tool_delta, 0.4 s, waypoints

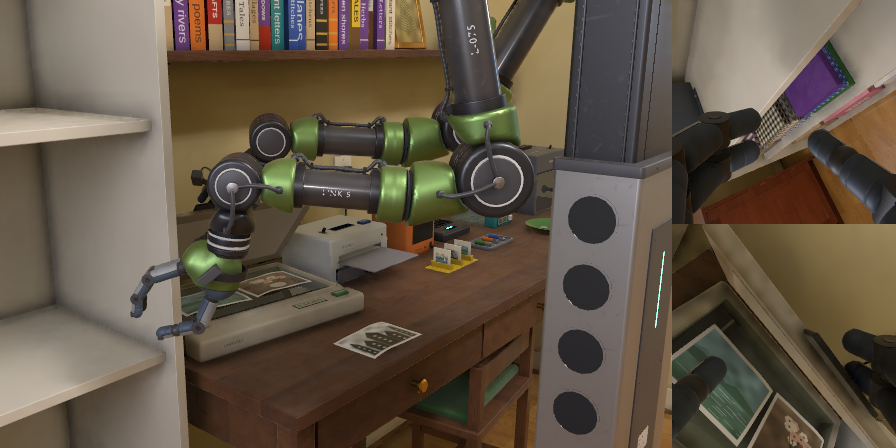R -251 318 1312, -58 53 62, 9 -71 70, 76, tips 0 -47 146, 12 46 147, -12 46 147. L -261 375 955, -77 64 0, 64 77 0, 31, tips 0 24 146, 12 -23 147, -12 -23 147. Camera 546, 0 24 97, 100 0 0

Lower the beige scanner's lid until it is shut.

R480448483513499538499t500500500i500500500m500497500 L500500500t500501501i500500500m500500500
